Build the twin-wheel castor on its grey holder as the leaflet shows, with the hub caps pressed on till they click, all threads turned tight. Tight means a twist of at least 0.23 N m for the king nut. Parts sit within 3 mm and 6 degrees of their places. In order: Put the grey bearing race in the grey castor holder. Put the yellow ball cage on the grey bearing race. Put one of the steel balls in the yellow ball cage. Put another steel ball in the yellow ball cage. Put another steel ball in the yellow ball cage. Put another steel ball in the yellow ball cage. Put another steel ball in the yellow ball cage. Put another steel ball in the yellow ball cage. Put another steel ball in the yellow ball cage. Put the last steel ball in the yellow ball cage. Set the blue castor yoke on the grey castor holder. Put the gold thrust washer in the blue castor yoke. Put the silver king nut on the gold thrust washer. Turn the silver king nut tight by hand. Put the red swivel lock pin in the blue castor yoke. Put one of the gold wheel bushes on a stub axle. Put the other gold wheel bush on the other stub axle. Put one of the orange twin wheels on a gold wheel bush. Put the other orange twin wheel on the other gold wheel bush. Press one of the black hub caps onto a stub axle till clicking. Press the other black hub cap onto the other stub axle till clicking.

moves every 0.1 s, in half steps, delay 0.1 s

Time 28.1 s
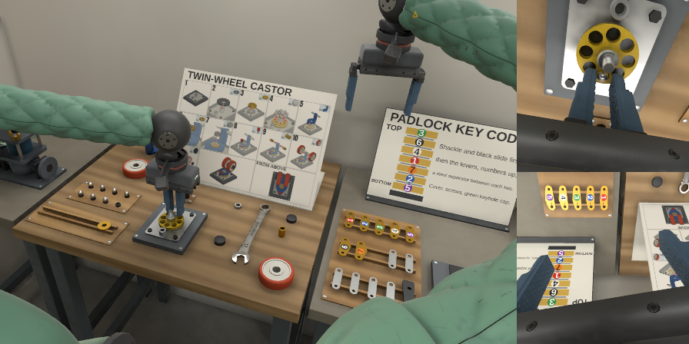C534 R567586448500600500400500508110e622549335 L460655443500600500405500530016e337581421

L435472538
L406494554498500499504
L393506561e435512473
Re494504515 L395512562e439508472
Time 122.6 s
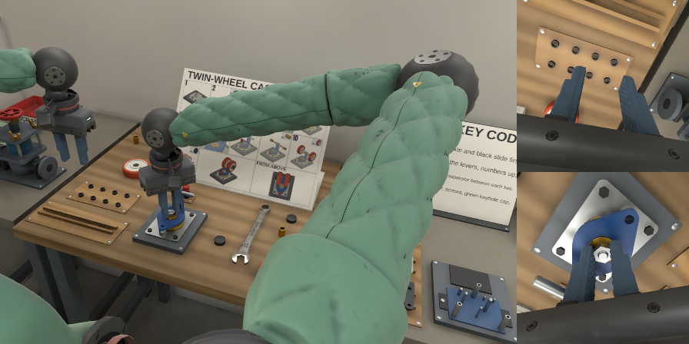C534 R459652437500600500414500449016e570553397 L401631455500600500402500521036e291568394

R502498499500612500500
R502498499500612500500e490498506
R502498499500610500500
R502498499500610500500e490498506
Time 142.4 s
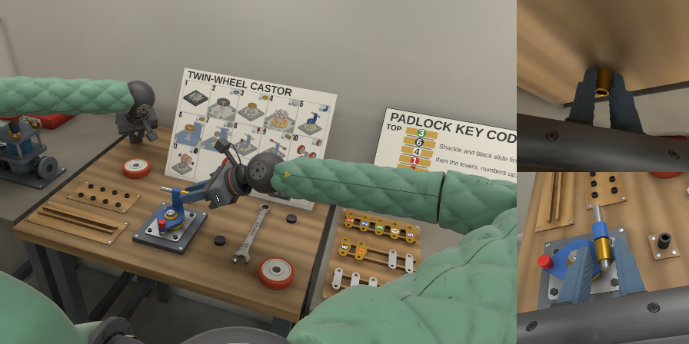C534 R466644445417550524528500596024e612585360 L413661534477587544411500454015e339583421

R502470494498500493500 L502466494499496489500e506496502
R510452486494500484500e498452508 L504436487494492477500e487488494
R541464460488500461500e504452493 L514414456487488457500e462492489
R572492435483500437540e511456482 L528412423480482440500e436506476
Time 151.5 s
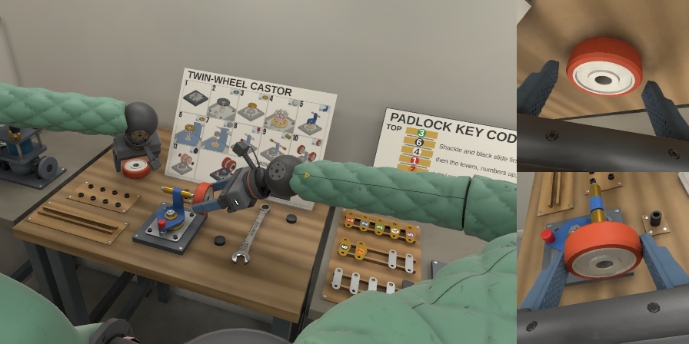C534 R475644443417550524529501596074e616582354 L423659495477587544412500453087e326578417

R474496503 L501502496
R487496501
hold
hold
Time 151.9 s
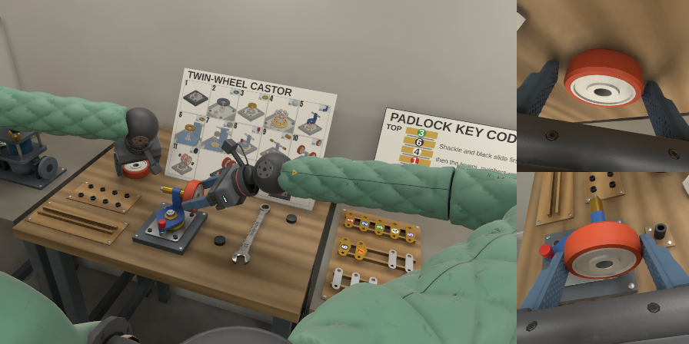C534 R470644444417550525529501596074e613580358 L424662495477587544411500454087e327578417

L499498498501500498479
hold
hold
hold
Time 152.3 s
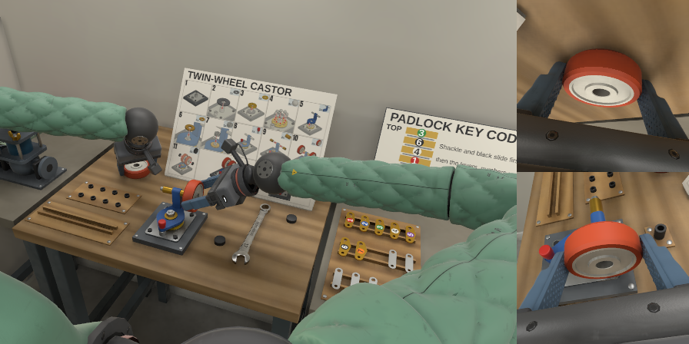C534 R470644444417550525529501596074e613580358 L424662495477587544411500453074e327579417

hold
L498496499500500500492
hold
hold
hold
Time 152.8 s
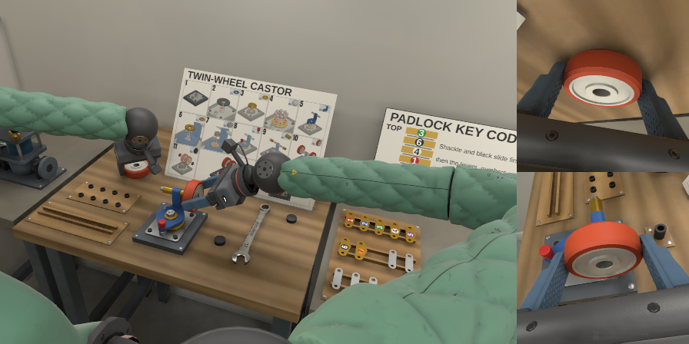C534 R470644444417550525529501596074e613580358 L424662495477587544411500453074e327579417

L497496497
R497496497
L497494497
L497494497
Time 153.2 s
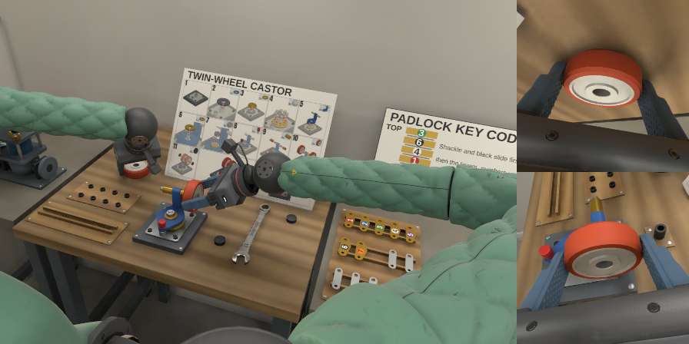C534 R470644444417550525529501596074e613580358 L423662495477587544411500454074e326579417

R497496497
hold
hold
R483496501
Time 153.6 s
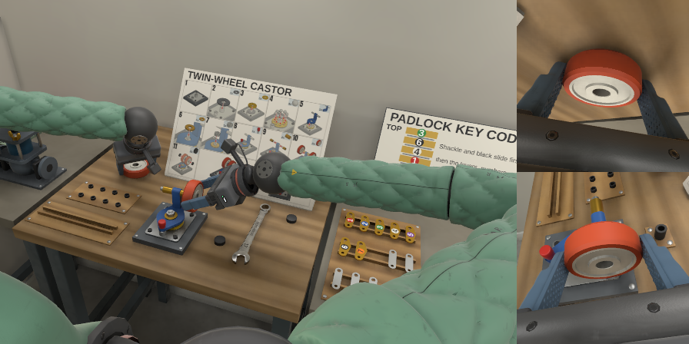C534 R470643444417550525529501596074e613580358 L423661495477587544411500454074e326578417

R471496506
R474496505
hold
hold
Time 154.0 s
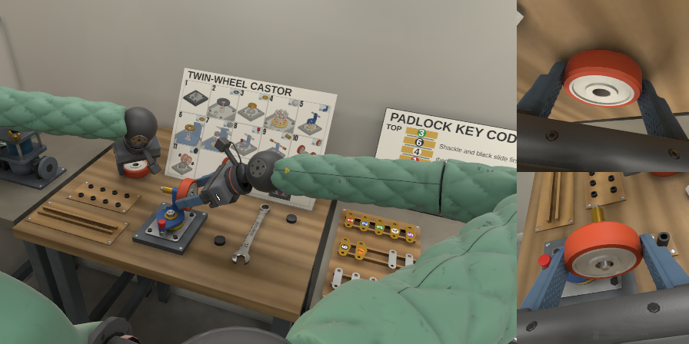C534 R466643445417550524529501596074e611579362 L423661495477587544411500453074e326578417

hold
hold
hold
hold
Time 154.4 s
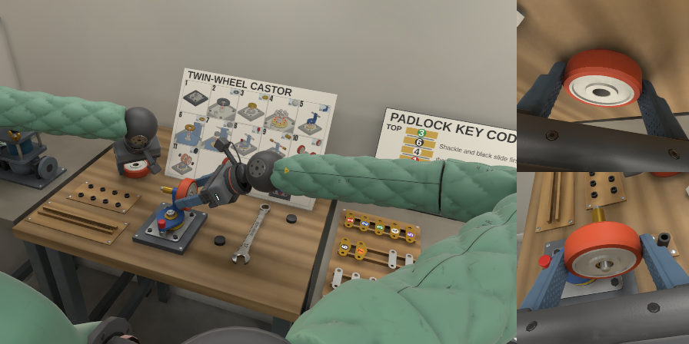C534 R466643445417550525529501596074e611579362 L423661495477587544411500454074e326578417

hold
hold
R499496498502500501510
hold
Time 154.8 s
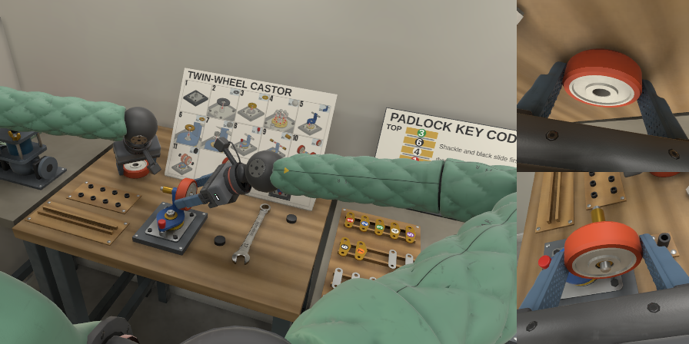C534 R466643445417550525529501596074e611579362 L423661495477587544411500453074e326578417

hold
hold
R497490497 L499490498501500498500
R497466497 L501472496499498489500
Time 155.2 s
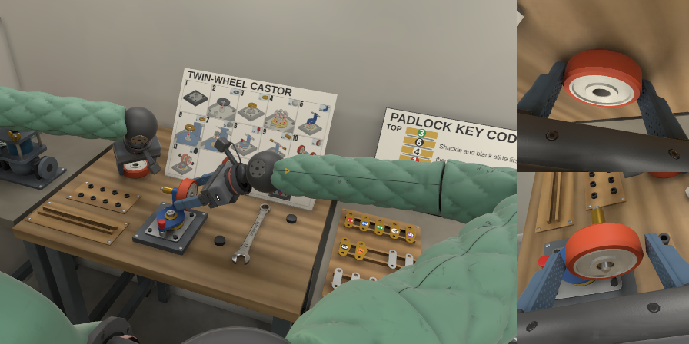C534 R466643445417550525529500596084e611579362 L423661495477587544411500454074e326578417

R505444497498500493500 L502450494493492475500
R531440500493500479500e501448496 L506434487486486454500e455508477
R562458503490500462500e502438492 L512428479478480438500e442516469
R596502504484500446500e497434497 L517432463473478432500
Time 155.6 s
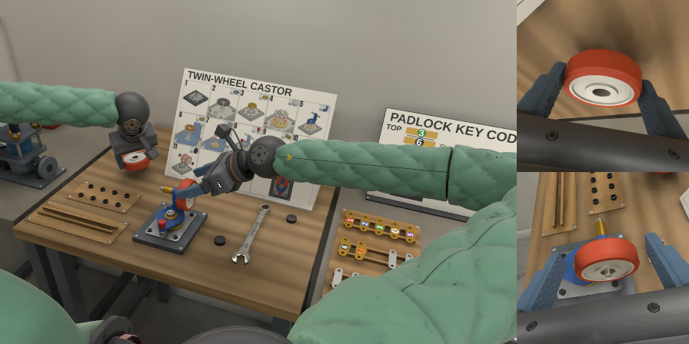C534 R469635445420555524529500596084e612571360 L424653494490592539415513448074e319578414

R621536507479500434460e485434510 L519444447467476434500
R632552510478502429460e473436523 L523464432462476437500
R635554509479502428460e466440532 L524482422457478438500
R635552507477500427481e459444540 L525492413453480439500
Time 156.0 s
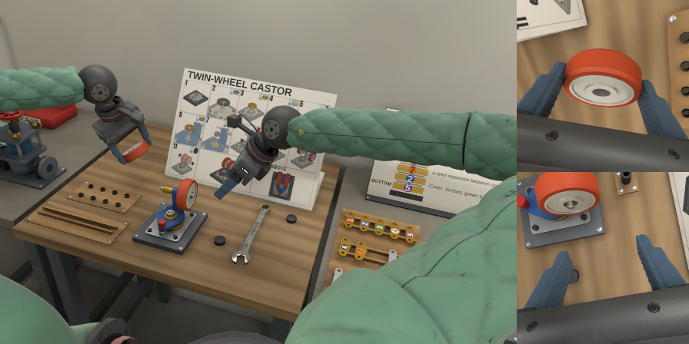C534 R488638447445582516529500596067e611557359 L428642486525594522434533433074e306584405

R631548506476500429500e450452550 L522492415449480444500
R631546506478500429500e454482553 L523492413446482447500
R619544505481500434500e460510553 L523492413444486449500
R589540502486500448500e464532552 L522496417441488452500
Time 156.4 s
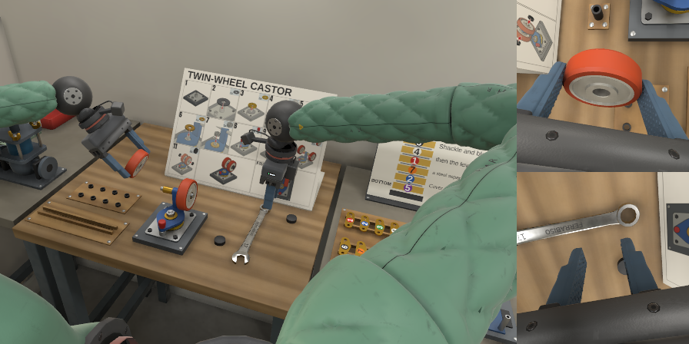C534 R519650449498600501530500596037e604548365 L434640467563577496462526411074e295597396

R554530501489500464500e471534544 L522504429445492459500
R523516498495500482500e479526531 L525514455464496473500
L528520475481500486500
L520512489
